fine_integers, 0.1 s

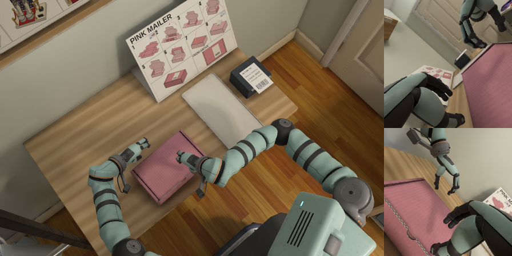R 503 46 975, 12 2 -99, 98 16 12, 41, tips 13 12 105, 18 65 106, 3 65 105. L 646 128 957, 10 -44 -89, -19 87 -45, 37, tips 14 -14 104, 17 -63 105, 3 -63 105. Base. Camera 217 257 2222, 28 -23 -93, -64 -77 0
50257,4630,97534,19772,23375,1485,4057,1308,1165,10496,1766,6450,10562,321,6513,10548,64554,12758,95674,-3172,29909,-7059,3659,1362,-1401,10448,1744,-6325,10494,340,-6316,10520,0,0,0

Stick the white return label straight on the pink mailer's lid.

49910,-418,98241,18847,22109,3599,2722,1308,2065,10496,1766,5850,10562,321,6013,10548,62915,14865,97066,-2804,30320,-5884,3672,1262,-1501,10447,1741,-6372,10491,344,-6363,10516,-5,-6,1
